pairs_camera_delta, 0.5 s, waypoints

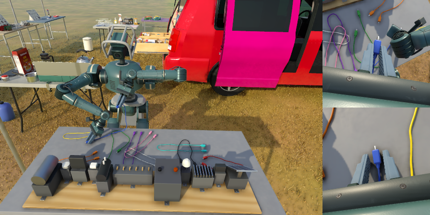R -482 221 1302, -56 82 9, -55 -45 70, 26. L -264 -18 1230, -40 92 -4, -81 -33 49, 12. Base. Camera 894, 2 -85 -52

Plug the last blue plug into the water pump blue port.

R: position x=+2 y=-1 z=+2 rotation rx=+0.2 ry=-0.6 rz=-0.5 grip=-26 | L: position x=+0 y=-1 z=+0 grip=-12 | base forward=+0 left=+0 turn_left=+0.0
